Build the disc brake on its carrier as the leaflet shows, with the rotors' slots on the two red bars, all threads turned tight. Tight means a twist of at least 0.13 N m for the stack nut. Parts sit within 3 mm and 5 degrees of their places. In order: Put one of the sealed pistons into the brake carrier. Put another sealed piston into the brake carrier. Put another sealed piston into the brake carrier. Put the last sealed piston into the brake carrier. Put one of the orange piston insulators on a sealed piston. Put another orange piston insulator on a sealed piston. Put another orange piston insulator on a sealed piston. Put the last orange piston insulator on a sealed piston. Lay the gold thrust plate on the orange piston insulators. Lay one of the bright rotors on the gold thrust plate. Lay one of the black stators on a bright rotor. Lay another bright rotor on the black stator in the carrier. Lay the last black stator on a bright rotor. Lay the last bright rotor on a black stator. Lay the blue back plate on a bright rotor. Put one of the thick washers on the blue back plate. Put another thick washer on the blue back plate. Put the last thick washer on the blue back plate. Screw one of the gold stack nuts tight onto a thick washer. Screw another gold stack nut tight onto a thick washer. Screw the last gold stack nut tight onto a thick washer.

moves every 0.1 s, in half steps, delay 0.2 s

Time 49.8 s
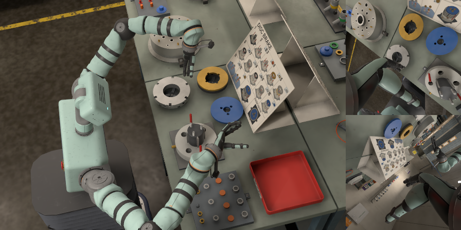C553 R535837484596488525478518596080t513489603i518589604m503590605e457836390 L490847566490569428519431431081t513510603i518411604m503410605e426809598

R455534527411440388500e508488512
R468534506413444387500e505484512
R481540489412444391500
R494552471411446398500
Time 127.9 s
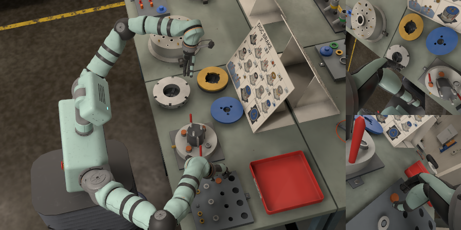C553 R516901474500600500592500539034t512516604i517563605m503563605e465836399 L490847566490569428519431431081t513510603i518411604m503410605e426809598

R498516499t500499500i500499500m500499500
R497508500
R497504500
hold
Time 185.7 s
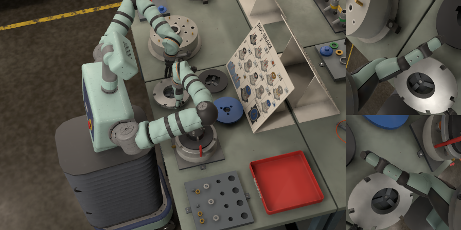C553 R472898583465572560508566425080t601503542i518602598m503604601e504836506 L467897603494572430525434430081t601496542i518397597m502395601e429832671

R495458506 L501458477
R497446497508504499500 L505448470494502498500
R502436486507506501500 L511438460494504498500
R508428473507508501500 L518430446494506498500
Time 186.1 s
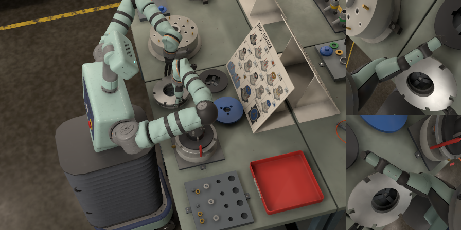C553 R472892582465571561508567426080t601503542i518602598m504604601e504833505 L468891603495571430525433430081t601496542i519395596m503393600e428830671

R513424458507510501500 L525426432493510499500
R516426445507510501500e485468426 L530426420493512499500
R518430436507512501500 L532430411494512498500e557466441
R518436434507514501500 L533436407494512498500
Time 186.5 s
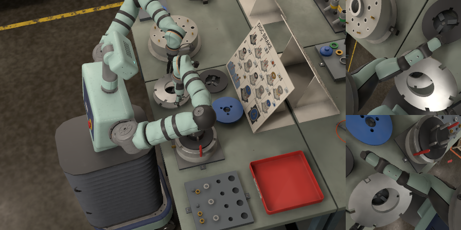C553 R475877573469572563503567426080t601503542i518602598m504604601e502826494 L472877593490571430521433429081t601496542i519395596m503393600e434825665

R521446431507514501500 L534448403493514499500
R523460425507514501500 L537460400493516499500
R526474422506516500500 L538474395491516498500
R527484417506518500500 L538486390491516498500
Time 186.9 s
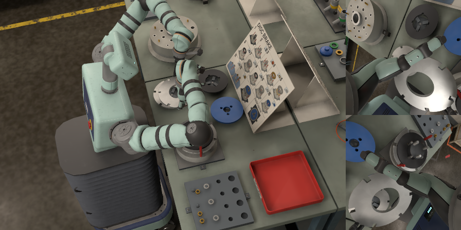C553 R480866555476571566495567426080t601503542i518602598m504604601e496821475 L479866576482571432514434426081t601496542i519394596m503393600e446817650

R527490415506518500500 L539492388493516499500
R527494415506518500500 L537494387494516498500
R527496417504516498500 L536494388491516498500
R526496422504516498500 L534494394491516498500
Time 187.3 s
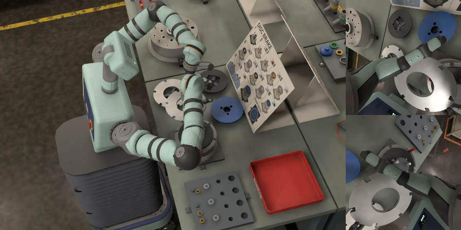C553 R487864534484571569485567428080t601503542i518602598m504604601e486824453 L489864555474571435504434425081t601496542i519394596m503393600e458816630

R522496435505514497500 L528496407493514499500
R516494451505512497500 L520496422493510499500
R511494469504510498500 L510494443492506501500
R506496487504506498500 L501494459492504501500
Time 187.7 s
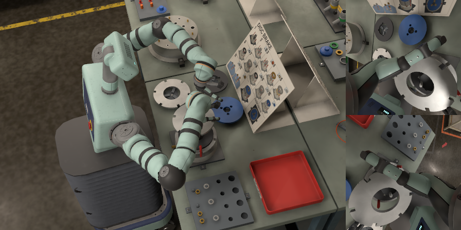C553 R493864515492570571478568430080t601503542i518602598m504604601e473828438 L497864536466572439495434425081t601496542i519394596m503393600e464817606

R504494501 L495494475
L492494485493500499500
hold
hold
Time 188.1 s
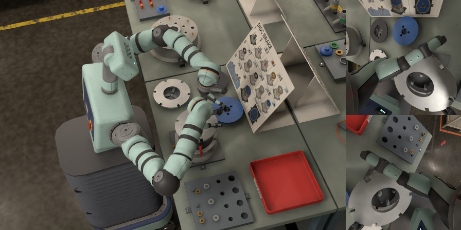C553 R495864510494571570475567430080t601503542i518602598m504604601e468830434 L500864530465571439493433426081t601496542i519394596m503392600e464819596

hold
R496504510506502500500 L488502484495500503500
R495512512507502501500 L488512484495502506500
R494518510509502502500 L488520484495502506500
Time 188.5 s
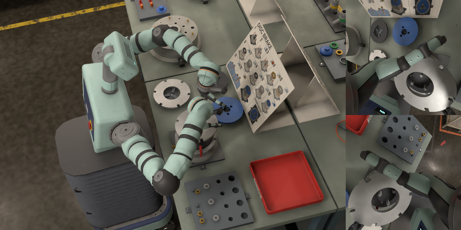C553 R495864510494571570475567430080t601503542i518602598m504604601e468830434 L500864530465571439493433426081t601496542i519394596m503392600e464819596

R494524510509502502500 L486522483495502506500m500522507
R495522512 L485520484
R498516511 L486518485
R498518514 L488520487
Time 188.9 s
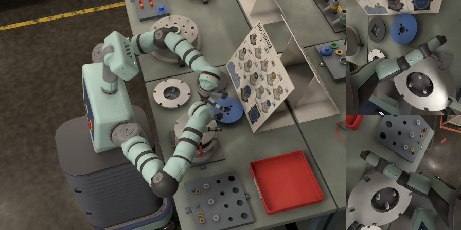C553 R494870510493570572472567432080t601503542i518602598m504604601e466831433 L499869529462571441494434425081t601496542i519394595m503392600e465822595

R498524514 L489524488
R499526513 L489526488
R499526513 L488526487
R499518513 L488518487
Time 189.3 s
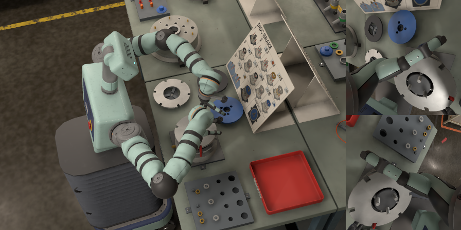C553 R494875510493570572472567432080t601503542i518602598m504604601e466832432 L499875529462571441494434425081t601496542i519394595m502392600e466825596

R499508513505502497500 L489510488
hold
R498498514
hold
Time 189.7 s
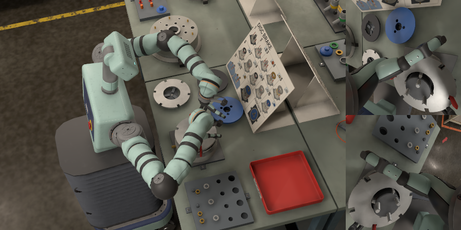C553 R494879509493570571472567432080t601503542i518602598m504604601e466833432 L499879529462571441493434425081t601496542i519394596m502393600e468827597

hold
hold
R499496510 L489498491
R496496505 L491498495
R493496496507502495500m501482505 L493498505492500501500
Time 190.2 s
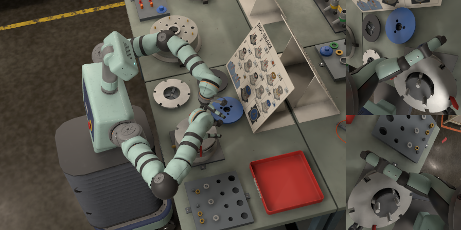C553 R494879509493570571472567431080t601503542i518602598m504604601e466833432 L499879529462571441493435425081t601496542i519394596m502393600e468827596

R491492489505500494500 L494494513491500498500
R489480482502500494500i499487505 L497482521i500511505
R488466477m501490502 L498468527493498499500i500507503m500512503
R492452482i500493502m501494501 L501454530i501504502m500508502
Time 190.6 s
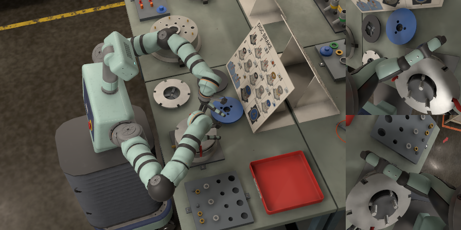C553 R493879507495569572473568432079t601503542i518594602m504595604e463833430 L499879532463571440492433426081t601496542i519402600m503401604e468827600

R497442495501500498500 L504442532
R506442521501498498500 L506440542498498499500
R513448549500494500500 L508448555500496500500i500501500
R521462579500492500500e579476553 L511462576500494500500
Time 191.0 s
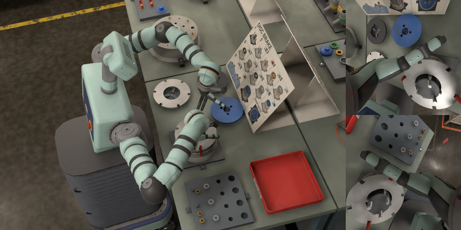C553 R492870503497569572474569433068t601503542i517583606m505585607e458833428 L500870538464569438492431428073t601496542i520409603m503414607e466822606

R528478599500492500500e587470570 L513478591500492500500
R530488611500492500500 L516490604500490500500
R532494618501490498500 L517494608500490500500
R532498618501490498500 L516496607502490501500
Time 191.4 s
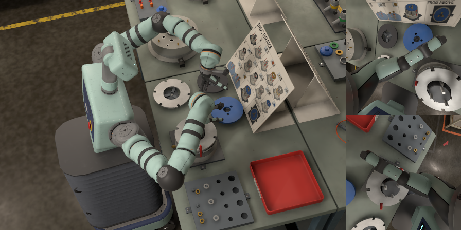C553 R497862518492569572478569431067t601503542i517583606m505584607e475828439 L503862553467569436496431428072t601497542i520410604m503415607e463818617

R532502615501490498500 L517500605502490501500
R531510614501492498500 L517510602500492500500
R530520611501492498500 L516520601501492498500
R529534607503492497500 L515534598501490498500
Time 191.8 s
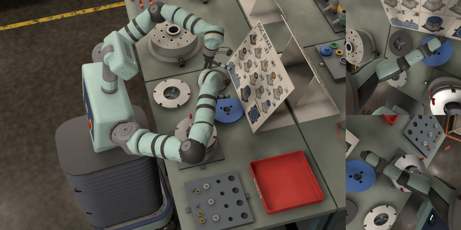C553 R505862544486570570483568429067t601503542i517583606m505584607e492825462 L508862577472569433502431428072t601496542i520410604m503415607e458817631

R529546604504492498500 L515546593500492500500
R528556599503492500500 L515556587502492501500
R526564595501494498500 L514562584503492500500
R523568589503494497500 L514564578501492498500
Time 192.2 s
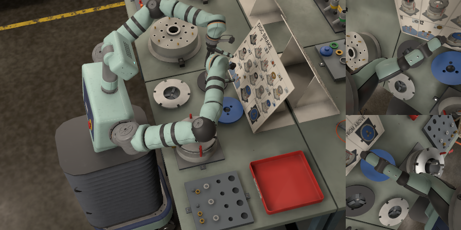C553 R511869568481570569488569428067t601503542i517583606m505584607e502828485 L513870599477569431507430429072t601496542i520410604m503415607e455822642

R521566579503494497500 L512562571501492498500
R517558563503496497500 L508554558501494498500
R512548545503498497500 L506544542501496498500
R507534525501498498500 L503532521
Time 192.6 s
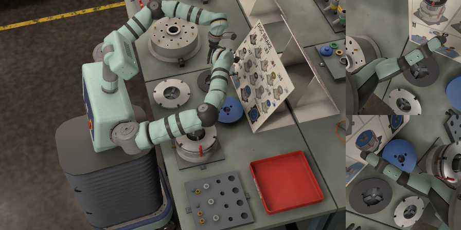C553 R517884588477569568492569428067t601503542i517583606m505584607e504836506 L517884617481569430511431429072t601496542i520410604m503415607e455830649

R503522508 L499520507
R500510500 L497508500
hold
hold
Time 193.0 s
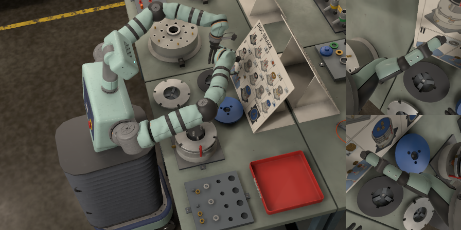C553 R519893595476569568494569428067t601503542i517583606m505584607e504841514 L518893623482569430512431429072t601496542i520410604m503415607e455835652

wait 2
Li498500500m501495498
Lm501494498
Lm501494498
Li499499500
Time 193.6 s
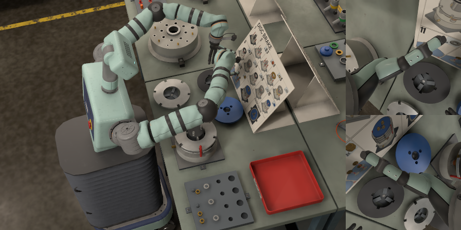C553 R519893595476569568494569428067t601503542i517583606m505584607e504842514 L518893623483569430512431429072t601496542i520410603m503414607e455835652

hold
hold
hold
hold
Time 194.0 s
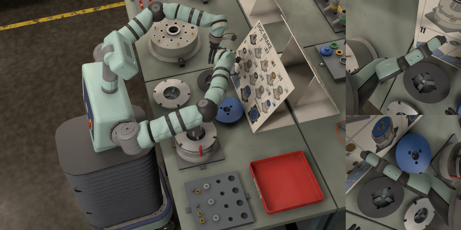C553 R519893595476569568494569428067t601503542i517583606m505584607e504841514 L518893623483569430512431429076t601496542i518408603m504408605e455835652

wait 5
Ri500506498m499506499
Ri500508498m498508499
Ri501507498
Ri500504499m499503499
Rm500501499
hold
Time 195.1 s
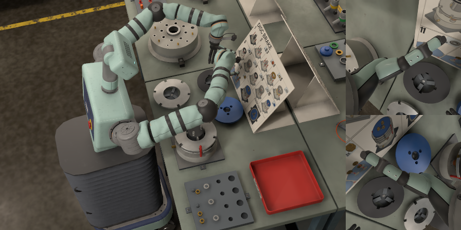C553 R519893595476569568494569428074t601503542i518590604m503591606e504841514 L518893623483569430512431429076t601496542i518409603m504408605e455835652

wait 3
R497508500 L497508495500498500500
R496520502 L495520490
R496530505 L495528490
R496532505 L498532490
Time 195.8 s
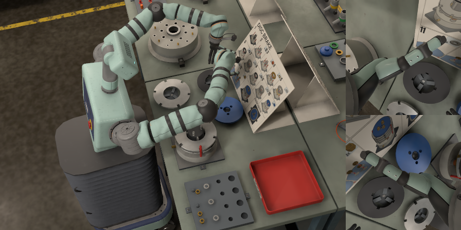C553 R519894596476569568494569428076t601503542i518591603m503592605e504842514 L518894623483569430512431429076t601496542i518409603m504408605e455836652

R498522506 L498522490
R498508506 L496508489
R496500510 L498500485
R495496515 L499496480
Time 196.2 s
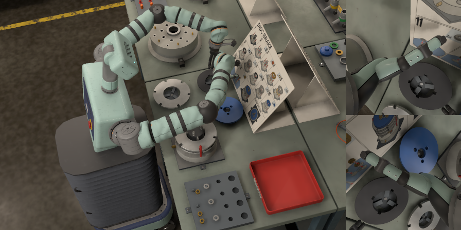C553 R519900597476569568494569428076t601503542i518591603m503592605e504846516 L518900621483569430513431429076t601496542i518409603m504408605e456839652

R496494517i501499500 L498494477
R496494520501500498500i501496502m500497501 L498494475i501503501m500503501
R494496522i501490504m500492503 L500496476i501509504m500509503
R494496519i501487505m501486504 L498496477i501515506m500515504
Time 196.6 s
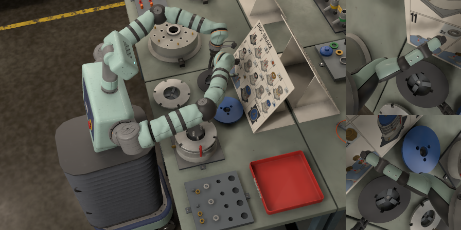C553 R519900600476570568494568427080t601503542i518596601m503597603e503846519 L518900618483570431513432428081t601496542i518404601m503403603e456839651

Rm501484505 Li501516507
R495498515
hold
hold
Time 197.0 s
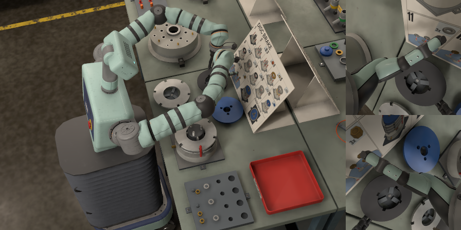C553 R519900601476571566494567426080t601503542i518601599m503602602e502845522 L518900617483571432513433427081t601496542i518400599m503398602e457838650

R495496512i501484507 L497496482
R495492512 L497492482
R495482512 L497482482
R494470510 L496470480
R490456502 L494456473
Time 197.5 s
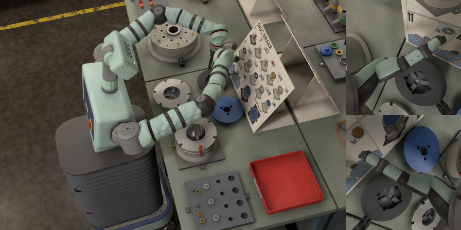C553 R519900601476572566494567426080t601503542i519601598m503603602e502845522 L518900617483571432513433427081t601496542i518400599m503399602e457838650

R487446491 L490448462494502500500
R484440476507504501500 L488442447494504500500
R480436462 L485438432
R478438443507504501500 L481438415493504502500
